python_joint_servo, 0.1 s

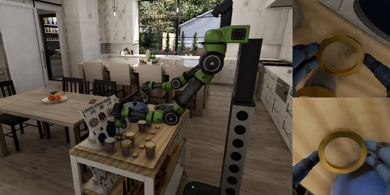R joints 14 45 40 -13 -47 -159, 751 -401 862, -2 1 -100, -87 49 2, 64, tips 0 -40 145, 12 42 147, -12 41 147. L joints 11 25 72 37 -86 106, 643 261 861, -1 2 -100, 43 -90 -2, 64, tips 0 41 145, 12 -40 146, -12 -41 147. Torso joints 659. Base. Camera 16 1293 1516, 36 -88 -29, -92 -38 0
right.servo_j([0.238, 0.779, 0.692, -0.231, -0.821, -2.768])
right.gripper.move(0.064)
right.move_thumb(0.000, -0.040, 0.145)
right.move_index(0.012, 0.042, 0.147)
right.move_middle(-0.012, 0.041, 0.147)
left.servo_j([0.185, 0.443, 1.263, 0.651, -1.508, 1.858])
left.gripper.move(0.064)
left.move_thumb(0.000, 0.041, 0.145)
left.move_index(0.012, -0.040, 0.146)
left.move_middle(-0.012, -0.041, 0.147)
torso.move(0.659)
base.move(0.000, 0.000, 0.000)

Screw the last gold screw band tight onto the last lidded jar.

right.servo_j([0.238, 0.774, 0.705, -0.230, -0.830, -2.770])
right.gripper.move(0.049)
right.move_thumb(0.000, -0.009, 0.137)
right.move_index(0.012, 0.016, 0.142)
right.move_middle(-0.012, 0.017, 0.142)
left.servo_j([0.186, 0.444, 1.267, 0.651, -1.512, 1.861])
left.gripper.move(0.050)
left.move_thumb(0.000, 0.011, 0.138)
left.move_index(0.012, -0.014, 0.141)
left.move_middle(-0.012, -0.015, 0.142)
torso.move(0.685)
